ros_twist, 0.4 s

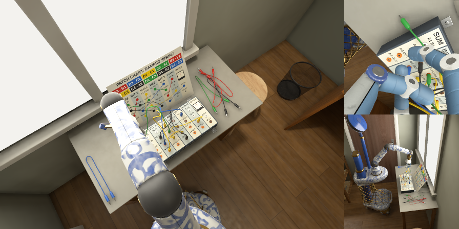R 533 -31 161, -22 0 -98, 43 -90 -10, 27, tips 0 28 102, 15 9 146, -15 9 146. Base. Camera 264 -21 995, 30 -22 -93, -58 -81 1

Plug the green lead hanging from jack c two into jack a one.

twist: {linear: {x: -0.004, y: 0.007, z: -0.176}, angular: {x: -0.47, y: 0.25, z: -0.73}}
gripper: {position: 0.026}
thumb: {thumb_x: 0.000, thumb_y: 0.000, thumb_z: 0.000}
index: {index_x: 0.000, index_y: 0.000, index_z: 0.000}
middle: {middle_x: 0.000, middle_y: 0.000, middle_z: 0.000}
cmd_vel: {linear: {x: 0.000, y: 0.000}, angular: {z: 0.000}}
